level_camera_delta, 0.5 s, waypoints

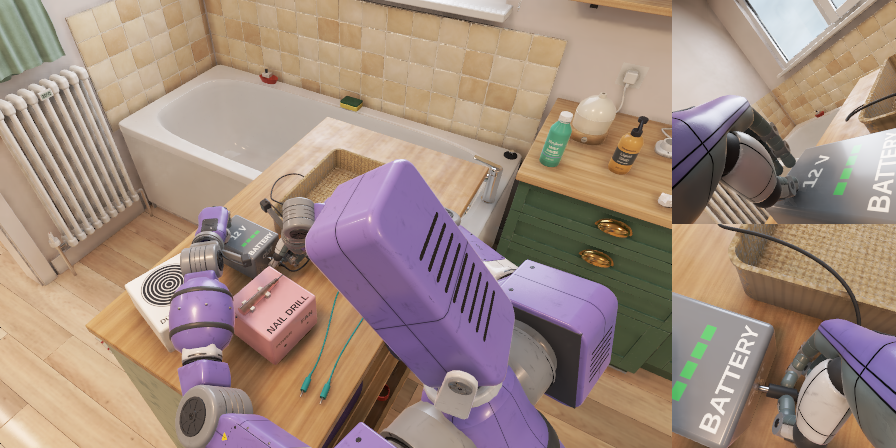R -158 855 731, -57 80 -19, 46 50 73, 1, tips 15 35 106, 19 56 108, 6 45 63, -10 43 56. L -277 782 783, -6 83 55, 9 55 -83, 9, tips 15 -36 123, 21 -60 125, 4 -60 125, -12 -61 122. Base. Camera 886, -1 70 71, 100 2 0

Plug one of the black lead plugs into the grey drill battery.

R509501496500500500499t506514492i502487492m500500499r500501499 L500507502499500500512t500512503m500500500 B500500500
